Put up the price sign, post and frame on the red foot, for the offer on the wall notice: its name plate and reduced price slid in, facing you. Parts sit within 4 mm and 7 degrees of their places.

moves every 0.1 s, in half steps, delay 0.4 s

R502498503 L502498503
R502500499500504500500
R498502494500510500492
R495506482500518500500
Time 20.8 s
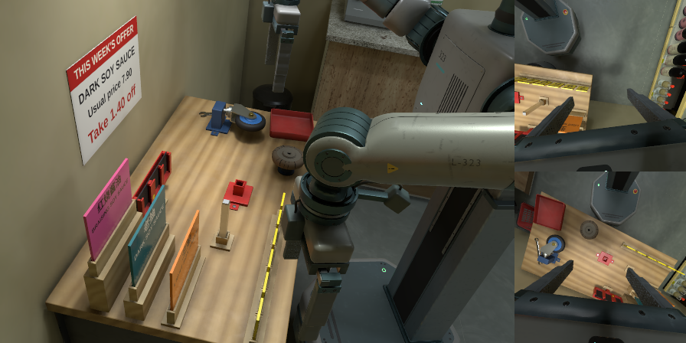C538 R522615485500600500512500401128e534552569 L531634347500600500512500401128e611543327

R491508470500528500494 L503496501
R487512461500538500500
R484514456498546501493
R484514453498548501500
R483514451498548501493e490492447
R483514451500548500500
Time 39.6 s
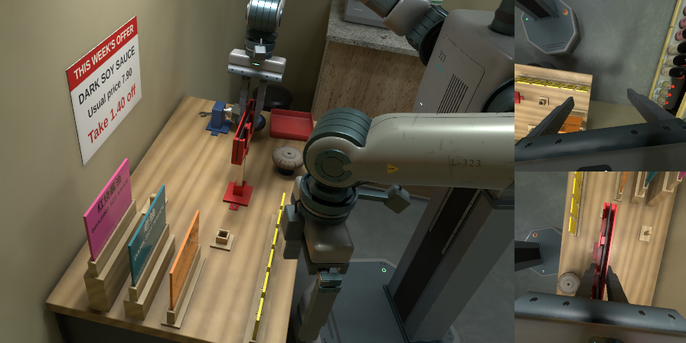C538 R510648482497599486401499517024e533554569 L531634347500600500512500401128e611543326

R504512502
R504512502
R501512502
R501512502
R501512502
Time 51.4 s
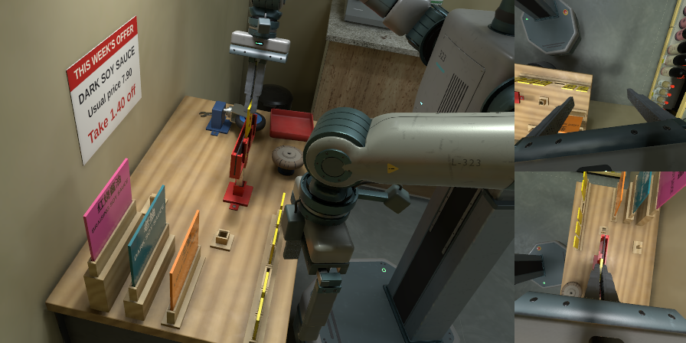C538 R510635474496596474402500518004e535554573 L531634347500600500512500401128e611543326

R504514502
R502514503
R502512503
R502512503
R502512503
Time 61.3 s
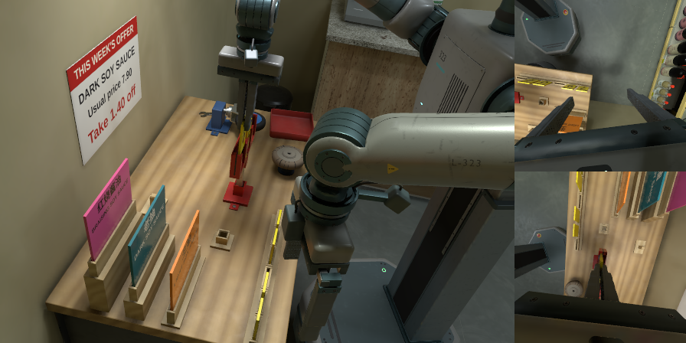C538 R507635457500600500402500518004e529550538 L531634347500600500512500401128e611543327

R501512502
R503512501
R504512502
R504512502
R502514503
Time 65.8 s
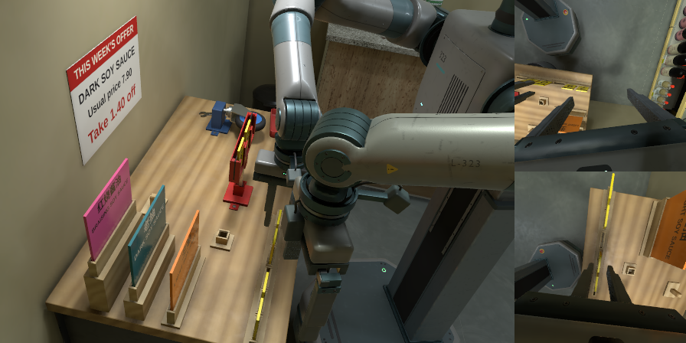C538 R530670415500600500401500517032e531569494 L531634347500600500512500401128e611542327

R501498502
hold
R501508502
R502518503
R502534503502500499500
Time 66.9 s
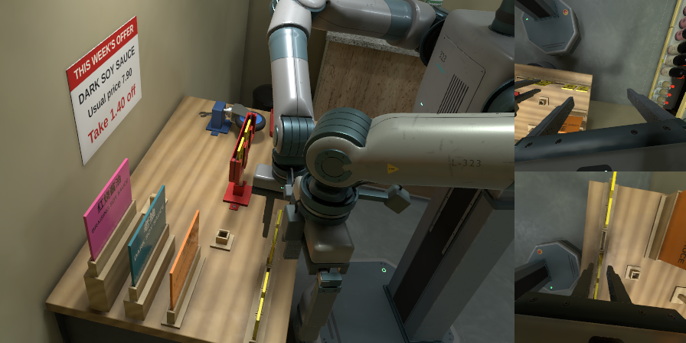C538 R530678415500600500401500517032e530574493 L531634347500600500512500401128e611543327

R501498502500500500468
hold
hold
hold
hold
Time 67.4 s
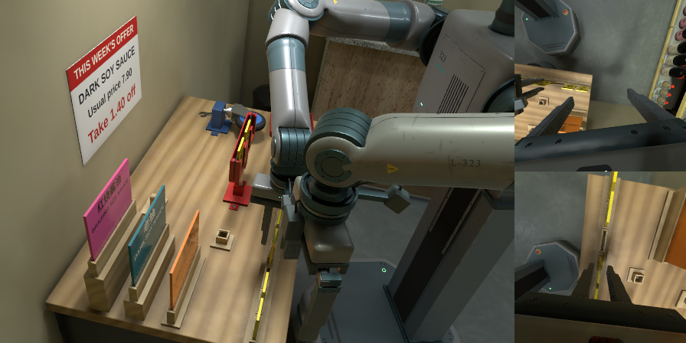C538 R530684416500600500401500517032e530578492 L531634347500600500512500401128e611542327

R501486502
R501470502
R501440502
R502412503
R502386503
R502370503
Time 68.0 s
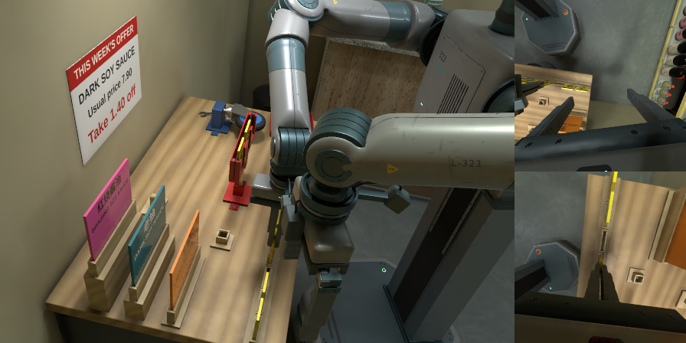C538 R530683415501600501401500517004e530578492 L531634347500600500512500401128e611543327

R500364507e514422522
R498362515
R493370533
R488378555
R481396581502500499500
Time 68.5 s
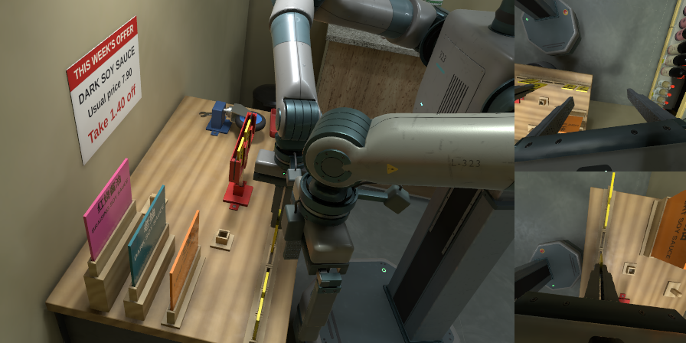C538 R530666415500600500401500517004e531567495 L531634347500600500512500401128e611542327

R475414602504500500500
R470434616506500498500
R468448625508500497500
R468456629508500497500e499474603
R467458630
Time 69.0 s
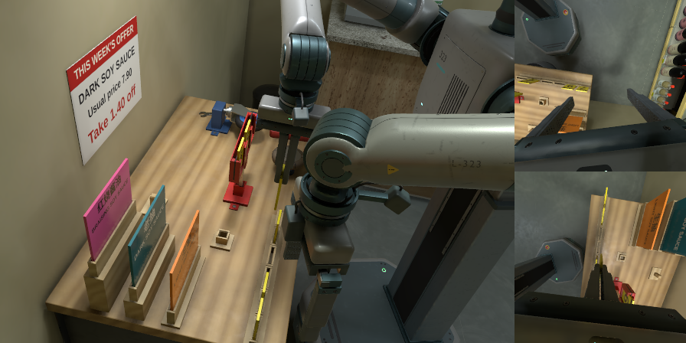C538 R528639423500600500401500517004e533551506 L531634347500600500512500401128e611542327

R467458630506502498500
R467458630506502498500
R467460630507500500500
R468462629507500500500e515488595
R473484617506500498500e511498585
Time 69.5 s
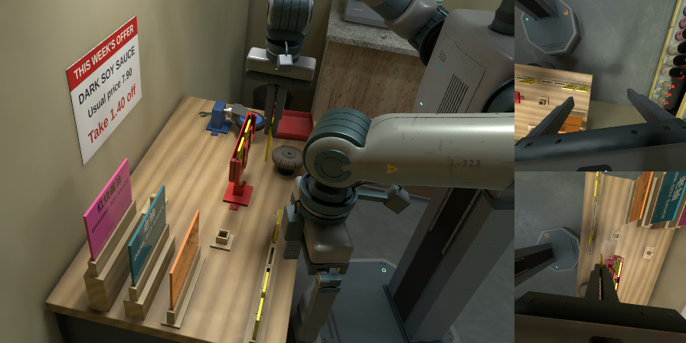C538 R521628448501600504401500517004e532544528 L531634347500600500512500401128e611543327

R477514602
R487536572504500500500
R494544542
R499532517
hold
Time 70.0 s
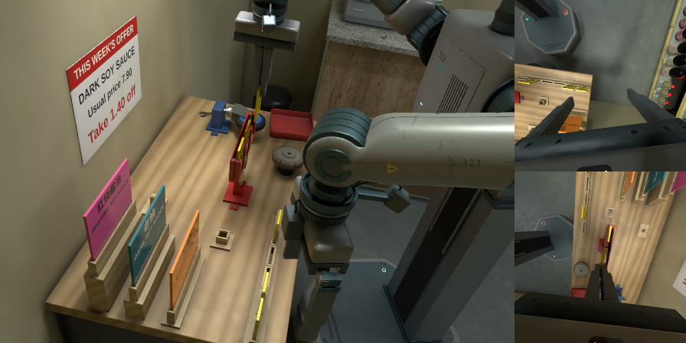C538 R513620475502600508402500518004e535541551 L531634347500600500512500401128e611543327

hold
hold
hold
hold
R503500501
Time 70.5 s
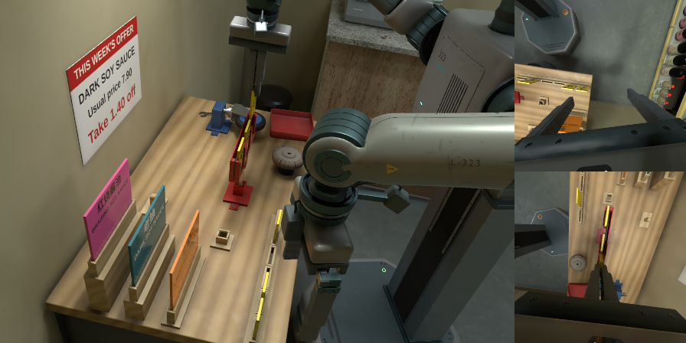C538 R511627484502599510402500517004e534544557 L531634347500600500512500401128e611543326

R504504502
R505508504
R504512507
R504512507
R503514505
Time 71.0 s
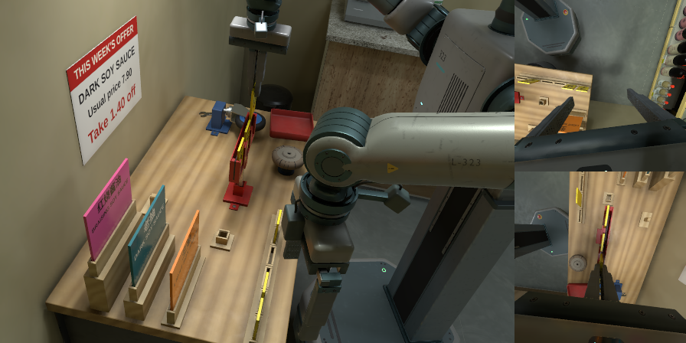C538 R511627484502599510402500518004e534544558 L531634347500600500512500401128e611543326

R503512505
R502514503
R502512503
R502514503
R502512503
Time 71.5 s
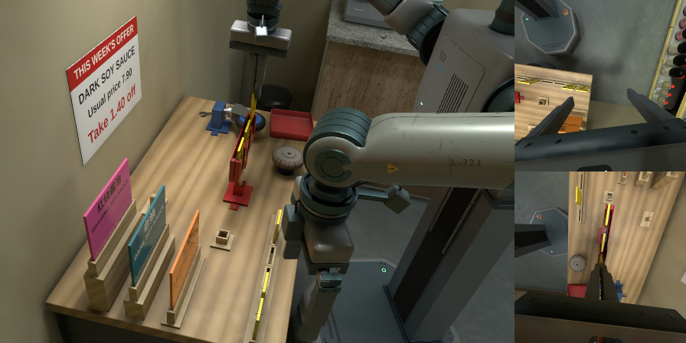C538 R512630484502599510402500518004e534546558 L531634347500600500512500401128e611543326

R502514503
R503512505498500501500
R503512505
R504512507
R504512507497500499500
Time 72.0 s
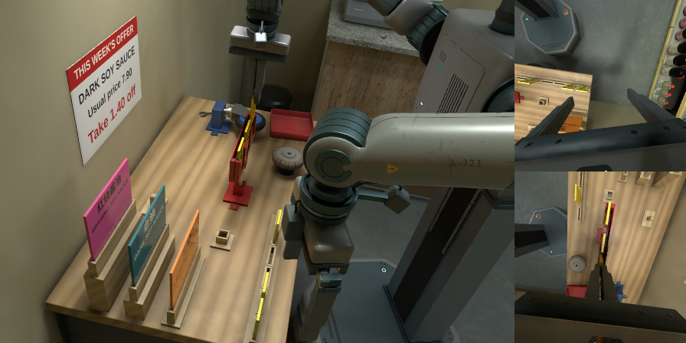C538 R512633485502599510402500518004e533547558 L531634347500600500512500401128e611543326

R503514508496500500500
R502512506
R503512508
R503512508497500499500
R504512507
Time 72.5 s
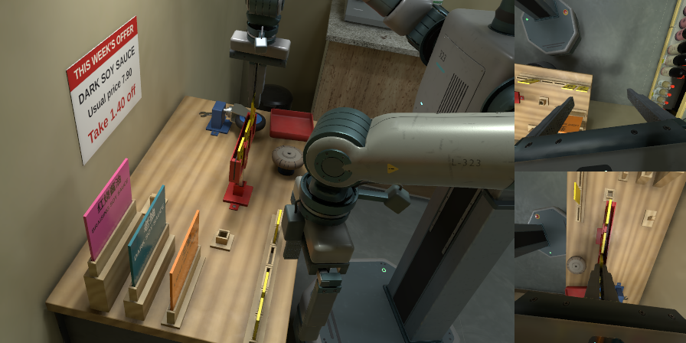C538 R512636485501600509402500517004e533549559 L531634347500600500512500401128e611543326

R502514506496500500500
R502512506e500504504
R502512506
R503512508498500501500
R504512507497500502500
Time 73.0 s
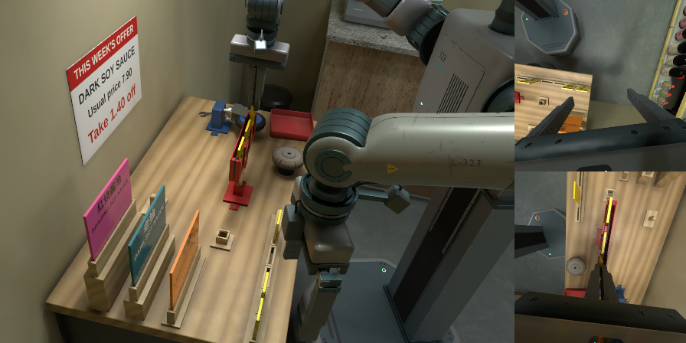C538 R512639486502600507402500517004e532551562 L531634347500600500512500401128e611543326

R504512507
R504512507496500500500
R503512508
R502512506497500499500
R502512506497500499500
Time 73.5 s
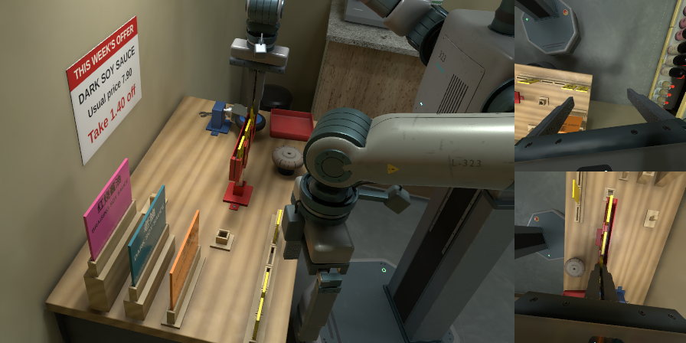C538 R512642487501600505402500517004e532552563 L531634347500600500512500401128e611543326

R503512505
R503512508497500502500
R503512508497500502500
R503512508
R504512507497500499500
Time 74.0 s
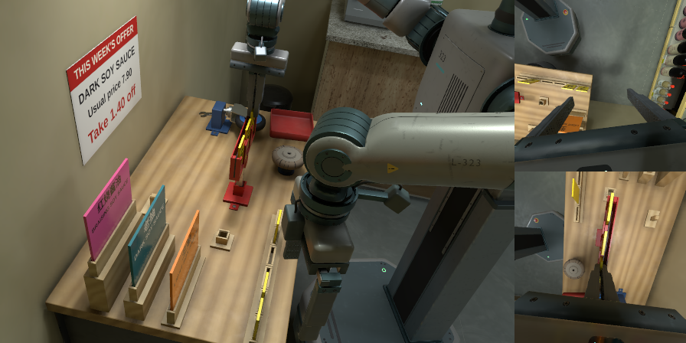C538 R512645488501600503402500517004e532554566 L531634347500600500512500401128e611543327

R503508505497500499500
R502504503
hold
hold
hold
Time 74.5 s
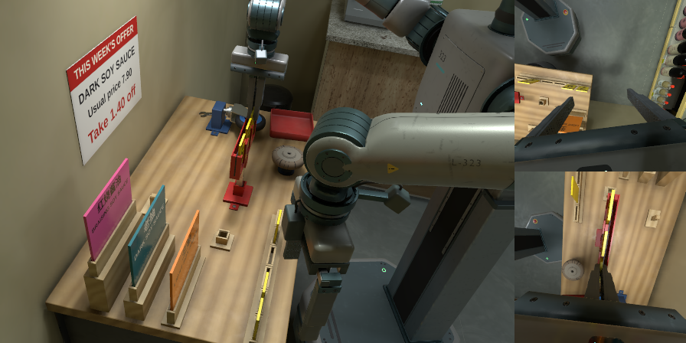C538 R513648489500600501402500517004e532556568 L531634347500600500512500401128e611543326

R501500502500500500528
hold
hold
hold
R504492502
R504480502
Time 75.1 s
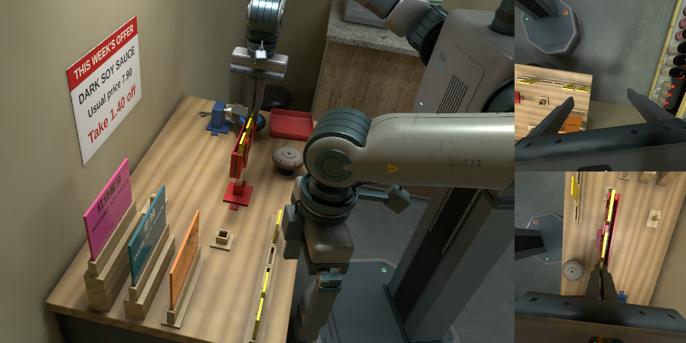C538 R513648489500600500402500517005e532556569 L531634347500600500512500401128e611543326

R500458500
R497428495
R489414479497500502500
R474424448489500502500e501472468
R458450415482500505500
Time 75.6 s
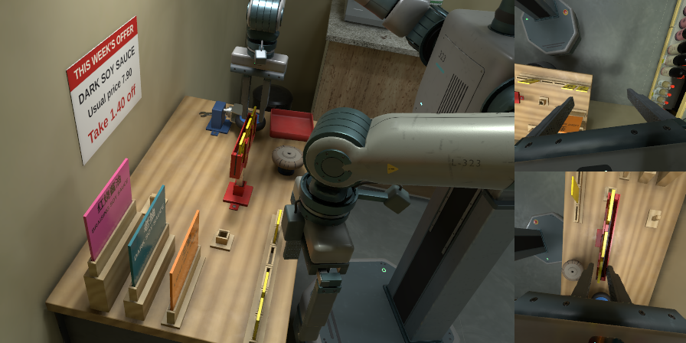C538 R513647489501600500402501517032e532556569 L531634347500600500512500401128e611543326

R442478390476500503500
R437494379474500504500
R433500377474500504500
R435502375475500506500
R437500374474500507500
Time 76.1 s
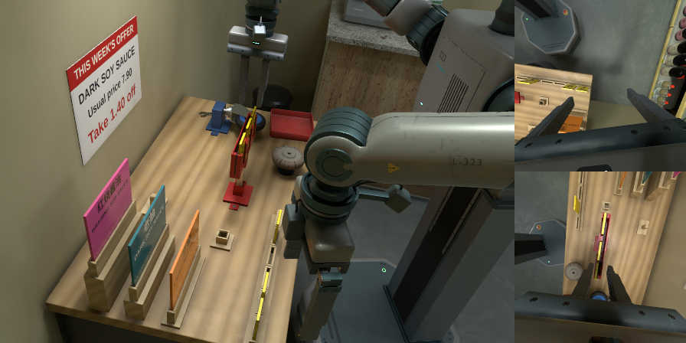C538 R509633482499600495402500517032e534550565 L532634347500600500512500401128e611543326

R437502374473500506500e475542419
R437500374473500506500
R435502375473500506500
R435500375474500507500
R435500375474500507500
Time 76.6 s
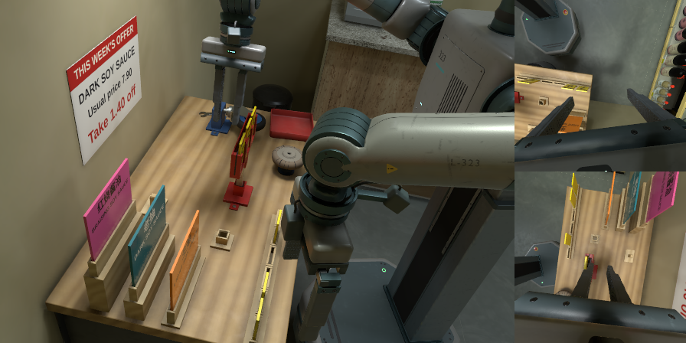C538 R495633456497598478402501517032e527557550 L531634347500600500512500401128e611543327

R435500375474502507500
R435500375473502506500
R435500375471502507500
R438506383474500507500
R447524401478500507500
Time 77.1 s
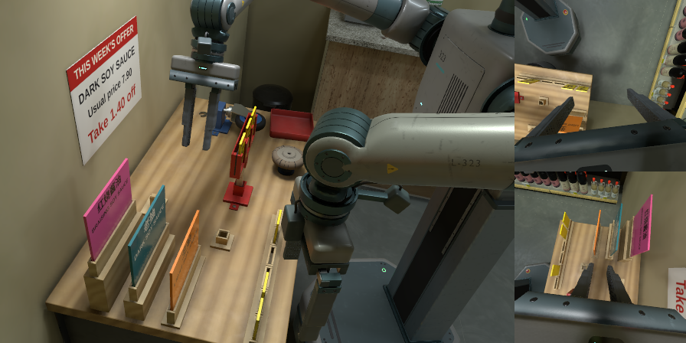C538 R481634429494592461401501517032e523567532 L531634347500600500512500401128e611543327

R461542428484500505500
R479548459
R492540484495502503500
R499522498
R502508503
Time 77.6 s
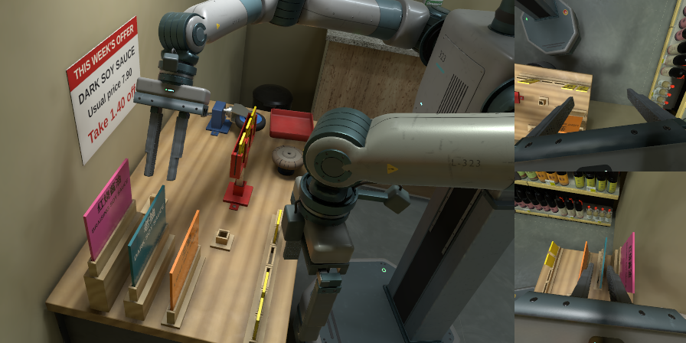C538 R468635403492583445401501517032e524579510 L531634347500600500512500401128e611542327

hold
hold
R504514502
R504532502
R505554504
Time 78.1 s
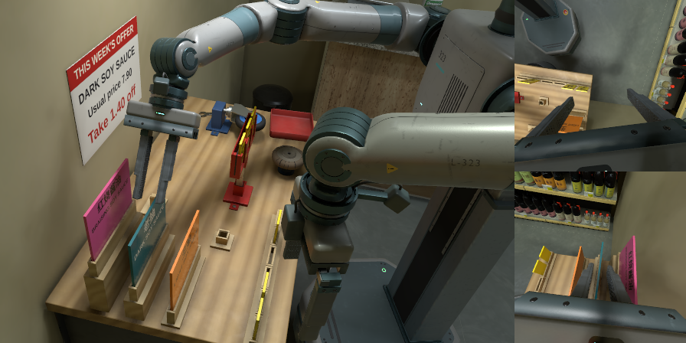C538 R465642398490581442401501517032e524586505 L531634347500600500512500401128e611542327

R503566505
R503560505
R502548503
R502526503
hold
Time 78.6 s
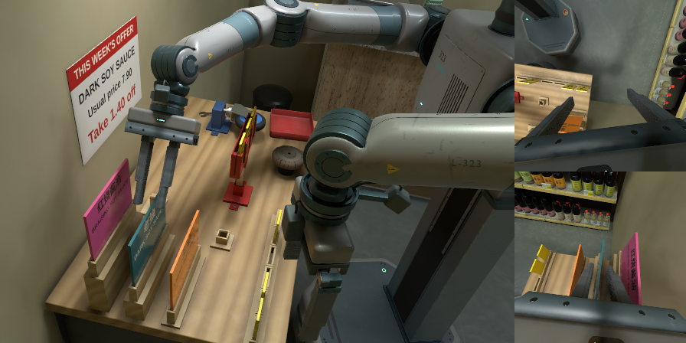C538 R465647398490581442401500517032e524589505 L531634347500600500512500401128e611542327

hold
R504496502501500502468
hold
hold
hold
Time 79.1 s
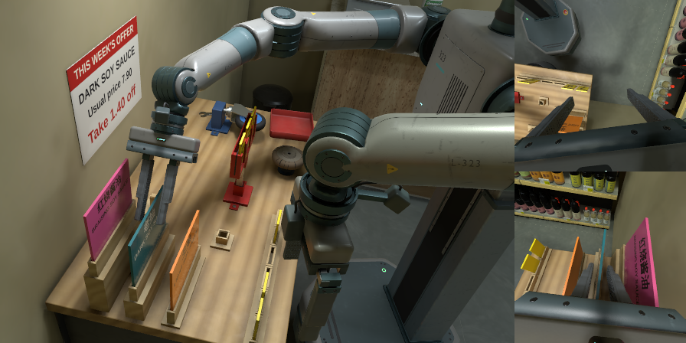C538 R465657398490581442402500517032e524595505 L531634347500600500512500401128e611542327

R502494503
R502482503
R502462503
R502428503498500501500
R502398503
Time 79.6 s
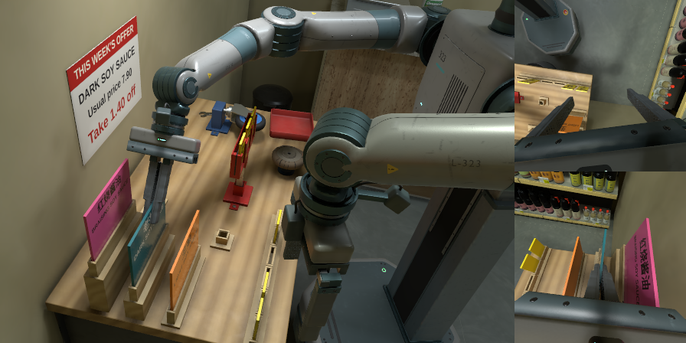C538 R465657398490581442401500517004e524594504 L531634347500600500512500401128e611542327

R503374505
R504364507
R511360514
R518362529e506418517
R531374552
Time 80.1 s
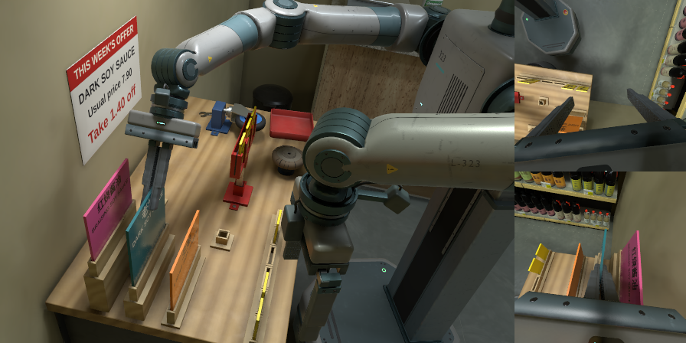C538 R465645398490581442401500517004e524589505 L531634347500600500512500401128e611542327

R543390575
R556418599
R563442614
R568462622
R569474624
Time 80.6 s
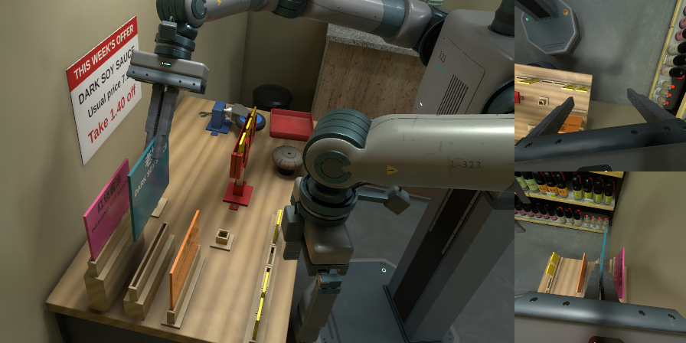C538 R468617403489581442402499517004e525572510 L531634347500600500512500401128e611543327

R571480626
R571482626
R572482627
R572482627501500497500e537486628
R572482627e543490627
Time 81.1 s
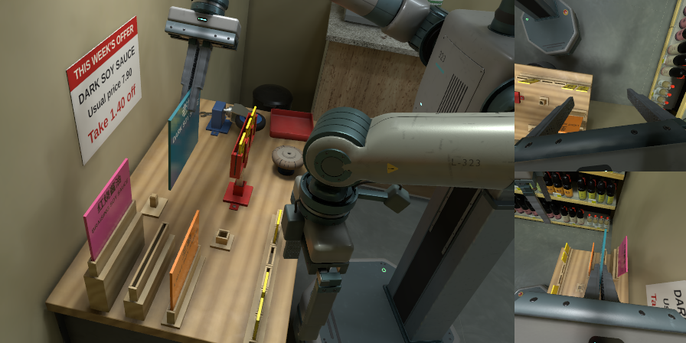C538 R480607426489580442402499518004e525560539 L531634347500600500512500401128e611543327

R571482626e548492621
R571484626
R568490622
R560518606
R548546583
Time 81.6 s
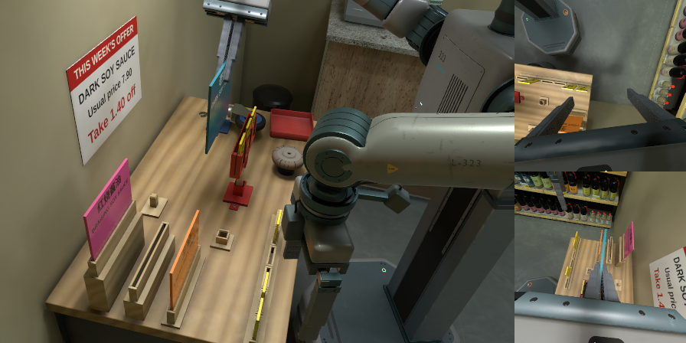C538 R494603452489580442402499518004e532556568 L531634347500600500512500401128e611543326

R531562552
R513554525
R505534508
hold
hold
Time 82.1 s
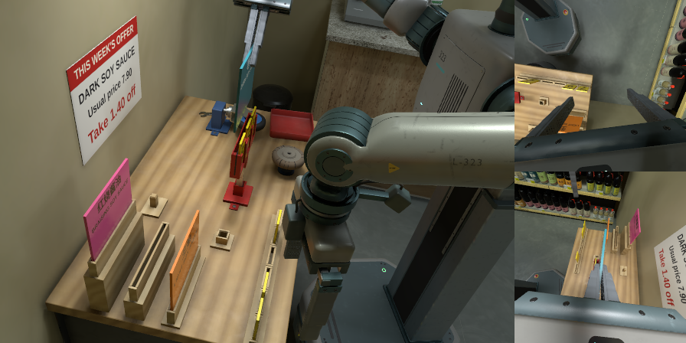C538 R507606474489581442402500518004e543559592 L532634347500600500512500401128e611543326

hold
R501498502
hold
R501502502
R503506501
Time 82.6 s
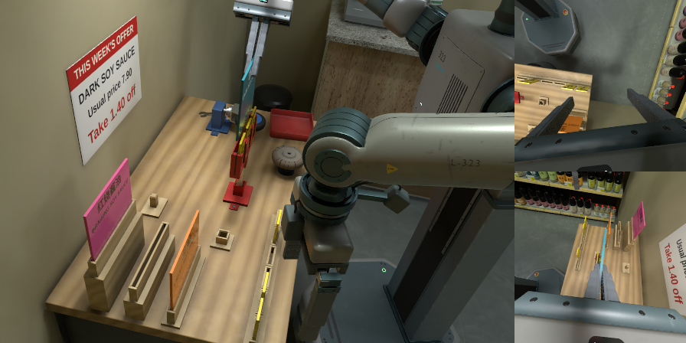C538 R508612476490581442402500518004e544563595 L531634347500600500512500401128e611543327

R503510501
R501512502
R501512502
R502512503e498500497
R504512502
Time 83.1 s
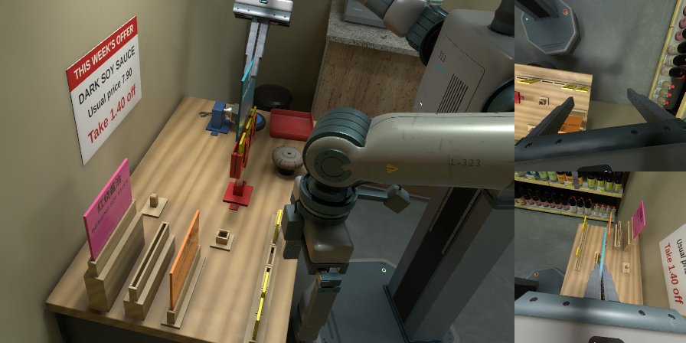C538 R507612476490581442402500518004e544563595 L531634347500600500512500401128e611543327

R504512502
R503514501
R501514502
R501512502
R501512502
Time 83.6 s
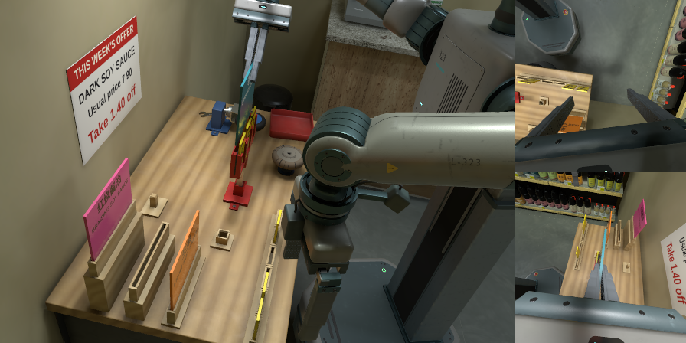C538 R507615476490581442402500518004e543564595 L531634347500600500512500401128e611543326

R504512502
R504512502
R504512502
R501512502
R501514502
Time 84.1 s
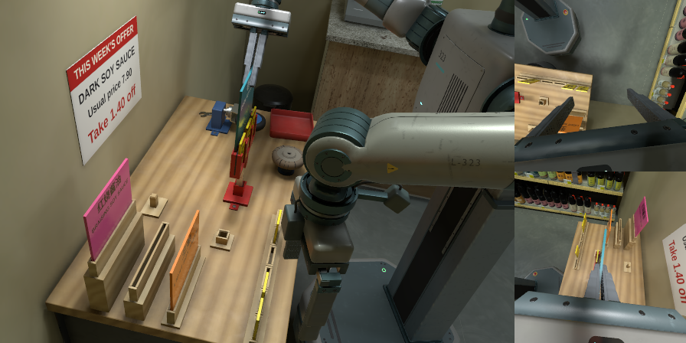C538 R507618476490581442402500518004e543565595 L531634347500600500512500401128e611543326

R501514502
R503514501
R503512501
R504512502
R504512502
